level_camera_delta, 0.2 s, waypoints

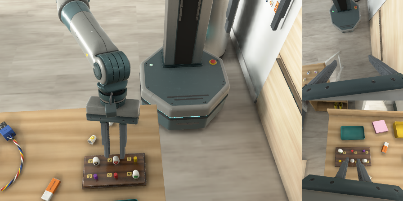R -101 732 370, -4 93 -37, -100 0 9, 31. L 294 549 689, 0 100 0, 100 0 7, 128. Camera 797, 0 80 60, 100 0 0

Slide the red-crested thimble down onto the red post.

R500509500 L500500500500500500500
